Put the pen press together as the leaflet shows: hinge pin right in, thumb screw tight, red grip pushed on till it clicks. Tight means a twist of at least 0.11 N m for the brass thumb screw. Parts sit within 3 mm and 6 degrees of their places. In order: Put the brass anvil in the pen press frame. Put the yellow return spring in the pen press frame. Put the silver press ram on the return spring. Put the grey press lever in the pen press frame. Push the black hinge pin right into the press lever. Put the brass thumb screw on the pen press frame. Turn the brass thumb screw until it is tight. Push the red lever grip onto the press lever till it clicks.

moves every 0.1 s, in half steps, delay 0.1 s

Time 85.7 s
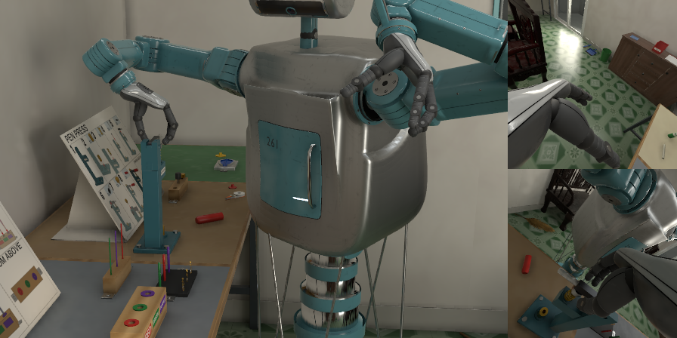C515 R443593672505600502599496489035t515522624i524571626m506572625e433550737 L546548520438562451423467555096t515512623i521394624m504394625e619540544

hold
R500492500
R500474500
R499456498
R498442501502502499500
R499446506502510499500
R504464514500522500500
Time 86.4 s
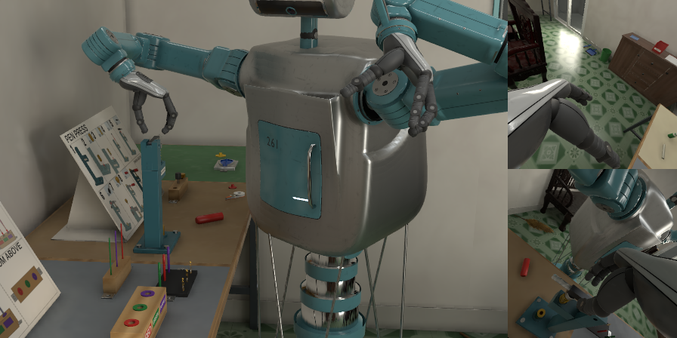C515 R442585672505600502599495488035t515522624i524571626m506572625e433548737 L546548520438562451423467555096t515512623i521394624m504394625e619540544

R506480524501536502500
R509488532501548502500
R511490536501554502500
R511490536501558502500
R511490536501558502500
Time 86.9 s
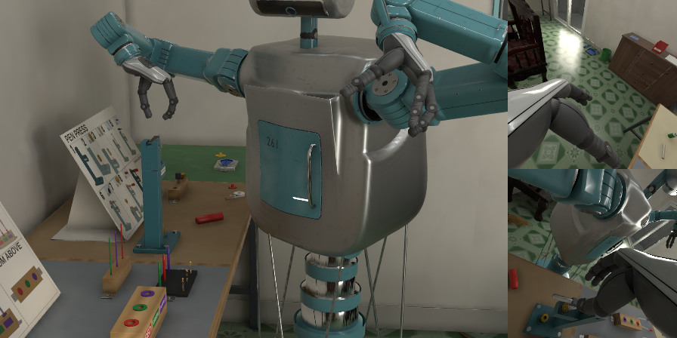C515 R444579677504600501592497461035t515522624i524571626m506572625e441555747 L546548520438562452423467555096t515512623i521394624m504394625e619540544

R510490534501558502500
R510490534501558502500
R511490536501560502500
R511490536501560502500
R511488536501558502500
